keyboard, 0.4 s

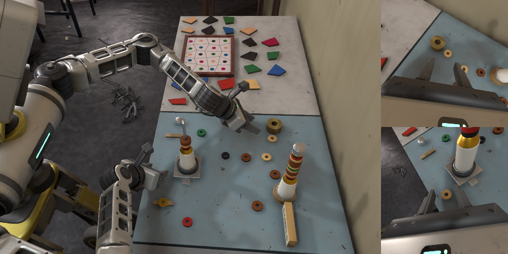R -144 799 560, 33 71 62, 88 0 -47, 46. L 160 766 702, 69 71 16, 22 0 -97, 47. Base. Camera 848, -4 74 67, 100 5 0

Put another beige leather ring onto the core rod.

L> d26 f8 s1 q17
